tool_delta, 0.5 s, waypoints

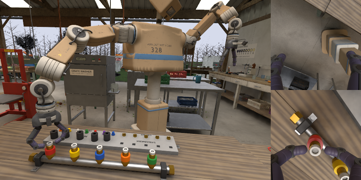R -322 348 473, 0 100 0, 76 0 65, 32, tips 0 -25 130, 0 24 130. L 602 14 903, 0 100 0, -90 0 -44, 126, tips 0 75 146, 0 -74 147. Base. Camera 1275, 1 23 97, 100 -4 0

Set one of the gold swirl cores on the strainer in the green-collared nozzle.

R492521471500500500501t500500500i500500500 L500500500500500500500 B500500500
